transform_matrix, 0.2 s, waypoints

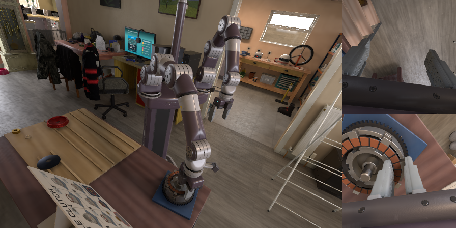R 572 -215 93, 2 1 -100, 100 -9 2, 21. L 333 109 238, 0 0 -100, 0 100 0, 94. Base. Camera 841 -518 665, -73 46 -51, 45 88 15
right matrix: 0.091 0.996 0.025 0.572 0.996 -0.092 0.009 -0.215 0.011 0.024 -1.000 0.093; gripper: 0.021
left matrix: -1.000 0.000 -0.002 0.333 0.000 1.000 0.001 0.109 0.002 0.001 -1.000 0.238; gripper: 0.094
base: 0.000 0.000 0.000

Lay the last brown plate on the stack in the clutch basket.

right matrix: 0.091 0.996 0.023 0.571 0.996 -0.092 0.009 -0.216 0.011 0.022 -1.000 0.090; gripper: 0.000
left matrix: -1.000 0.000 -0.002 0.333 0.000 1.000 0.002 0.108 0.002 0.002 -1.000 0.238
